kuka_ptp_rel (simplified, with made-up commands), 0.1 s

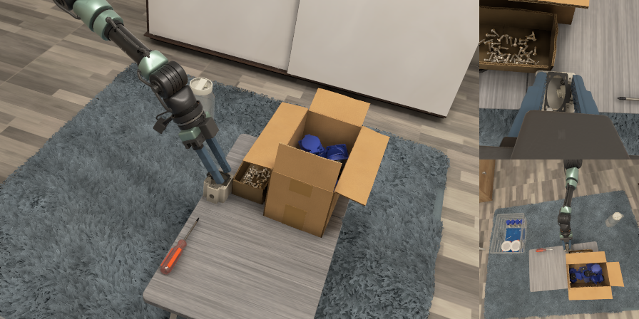R joints -42 24 70 65 -9 -44 -25, 580 -20 319, 55 -2 -84, -4 -100 0, 30. Torso joints 277. Camera 848 -829 1122, -21 72 -66, 93 35 9

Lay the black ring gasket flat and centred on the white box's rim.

PTP_REL {A1 0.32, A2 0.14, A3 -0.08, A4 -0.73, A5 -0.12, A6 0.57, A7 -0.07}
GRIP(26.8)
